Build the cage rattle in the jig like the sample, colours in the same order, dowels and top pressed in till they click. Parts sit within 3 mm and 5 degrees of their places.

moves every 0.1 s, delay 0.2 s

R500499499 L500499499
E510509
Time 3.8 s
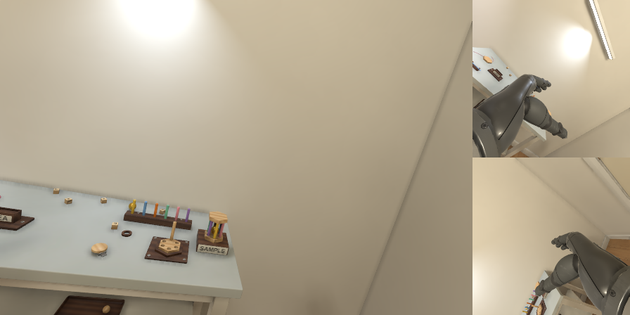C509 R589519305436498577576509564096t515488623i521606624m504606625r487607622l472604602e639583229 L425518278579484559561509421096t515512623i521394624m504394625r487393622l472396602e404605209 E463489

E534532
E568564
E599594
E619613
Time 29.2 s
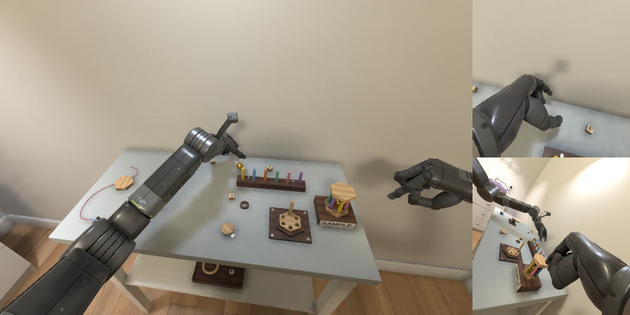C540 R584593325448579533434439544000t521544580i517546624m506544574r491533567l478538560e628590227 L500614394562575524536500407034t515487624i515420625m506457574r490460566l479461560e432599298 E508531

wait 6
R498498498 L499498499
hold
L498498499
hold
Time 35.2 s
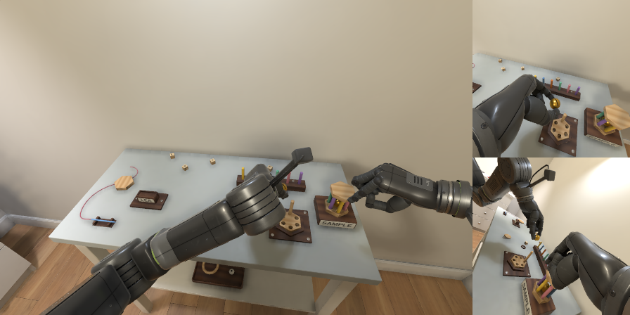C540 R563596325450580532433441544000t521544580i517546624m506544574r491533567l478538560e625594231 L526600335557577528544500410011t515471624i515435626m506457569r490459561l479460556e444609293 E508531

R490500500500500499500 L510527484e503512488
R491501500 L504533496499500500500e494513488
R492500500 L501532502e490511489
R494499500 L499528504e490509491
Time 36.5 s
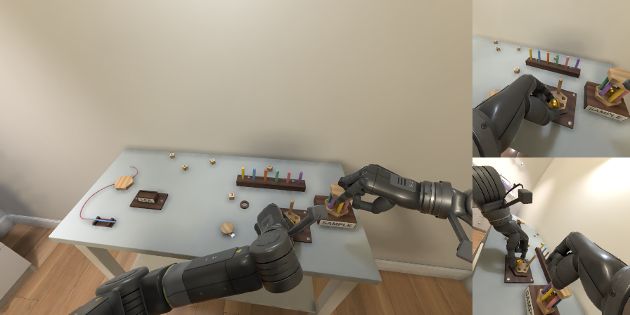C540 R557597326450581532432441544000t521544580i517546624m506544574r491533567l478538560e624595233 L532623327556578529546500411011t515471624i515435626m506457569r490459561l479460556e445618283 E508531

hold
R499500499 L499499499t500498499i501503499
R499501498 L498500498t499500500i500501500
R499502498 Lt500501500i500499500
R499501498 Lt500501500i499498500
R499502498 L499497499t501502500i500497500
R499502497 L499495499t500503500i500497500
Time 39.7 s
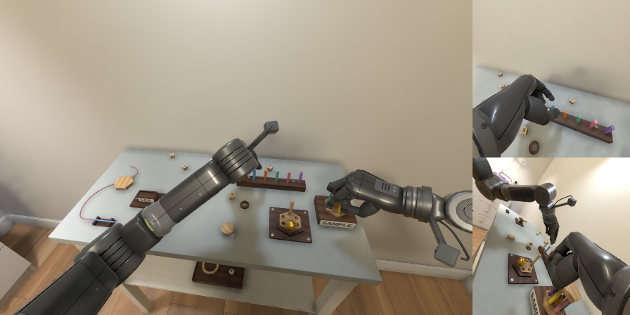C540 R552602327452582531431443545000t521544580i517546624m506544574r491533567l478538560e622598235 L511607369549581532549505413010t515471625i515436626m506457575r490459566l479460559e437602297 E508531

L499508499
hold
L499500499
hold
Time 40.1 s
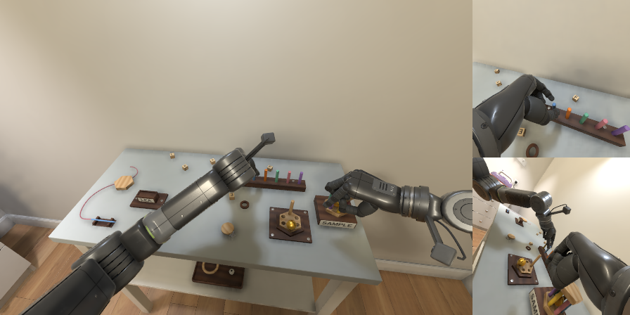C540 R551602327452582531431443545000t521544580i517546624m506544574r491533567l478538560e622598235 L511614370549581532549505413010t515471625i515436625m506457575r490459566l479460559e436605295 E508531

hold
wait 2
L500500499t500493500i500505500
L500501499
L500502499t500493500i501506500
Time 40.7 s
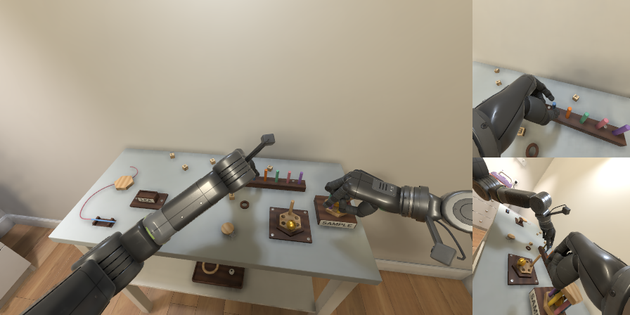C540 R551602327452582531431443545000t521544580i517546624m506544574r491533567l478538560e622598235 L511615370549581532549505413010t515471625i515436625m506457575r490459566l479460559e436606294 E508531

Lt500494500i501506500
Lt500495500i501506500
Lt500498499i500502499
Lt501494497i501506497m500500498r500500499l500500499
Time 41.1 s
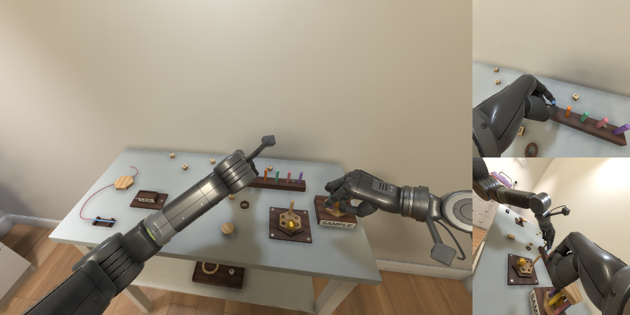C540 R551602327452582531431443545000t521544580i517546624m506544574r491533567l478538560e622598235 L511615370549581532549505413000t515464625i516442626m506457575r490459566l479460559e436606294 E508531

Lt501493497m500500497r500500497l500500497
Li501507498m500500497
L499494499m500500497r499500497
L499488499m500500497r499500497l501499498e500493505
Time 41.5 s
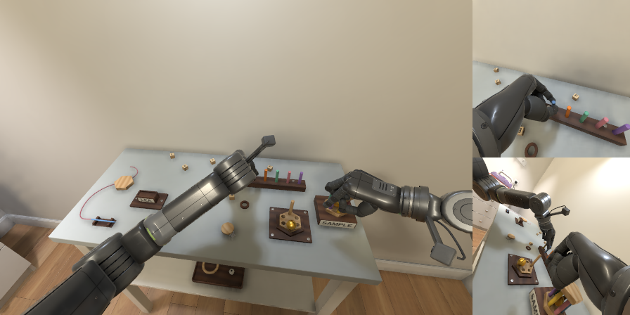C540 R551602327452582531431443545000t521544580i517546624m506544574r491533567l478538560e622598235 L511616370549581532549505413000t515463624i516443625m506457573r491459564l479460558e436606294 E508531

L499480499m500500497
L499476499
L505476493500503500500m500500497r500499498l500500499
L516482484500509500500
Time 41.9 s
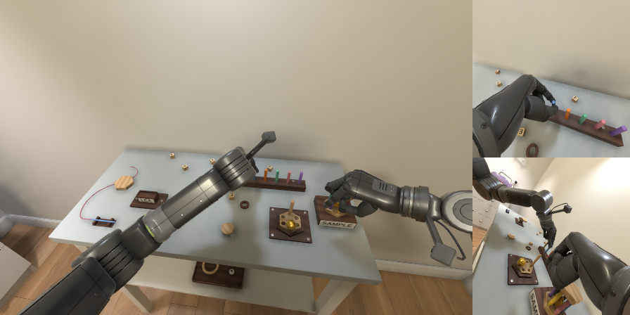C540 R551602327452582531431443545000t521544580i517546624m506544574r491533567l478538560e622598235 L511612370548581532549506413000t515463624i516443626m506456569r490459561l479460555e436604296 E508531

L525491475500514500500
L529496470500516500500e503501500
L530499468500517500500e503501499
L531499467500518500500e505502499
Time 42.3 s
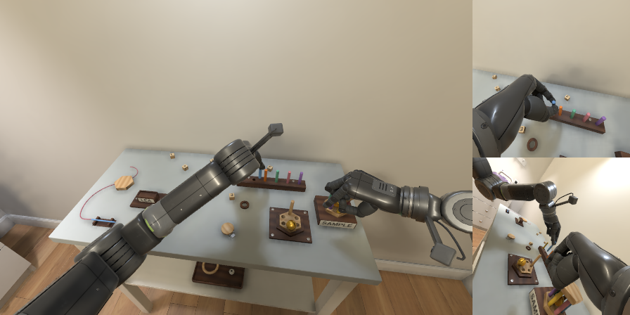C540 R551602327452582531431443545000t521544580i517546624m506544574r491533567l478538560e622598235 L517605365552581527539506408000t515463624i516443626m507456567r490458559l478460554e438602297 E508531

L532499467500518499500e507503499
L532500467499518499500e508502499
L529501468499517500500
L524502469500515500500
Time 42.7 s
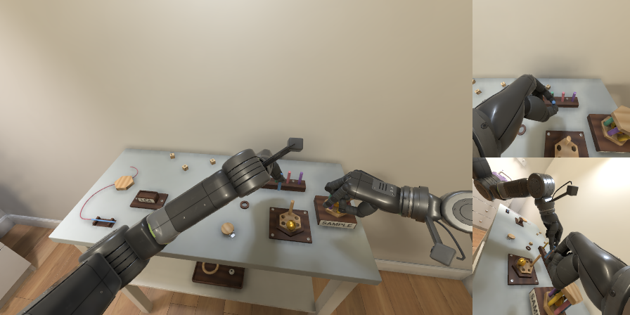C540 R551602327452582531431443545000t521544580i517546624m506544574r491533567l478538560e622598235 L530605352556581514516506402000t515463624i516443626m507456567r490458559l478460554e439603297 E508531

L514505472500512500500
L501507478
L493509485
L492510490
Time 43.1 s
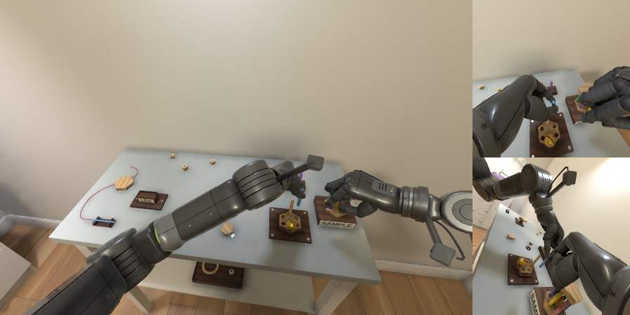C540 R551603327452582531431443545000t521544580i517546624m506544574r491533567l478538560e621598236 L540606339558582502496505400000t515463624i516443626m507456567r490458559l478460554e442605296 E508531

L494508495
hold
L499500499
hold
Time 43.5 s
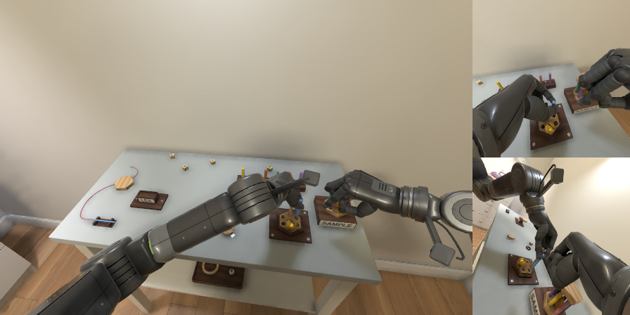C540 R551603327452582531431443545000t521544580i517546624m506544574r491533567l478538560e622598236 L538610335558582501494505400000t515463624i516443626m507456567r490458559l478460554e439608293 E508531

hold
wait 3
R490500505 L500499499
R482501510 L500500499
R477502514 L500502499
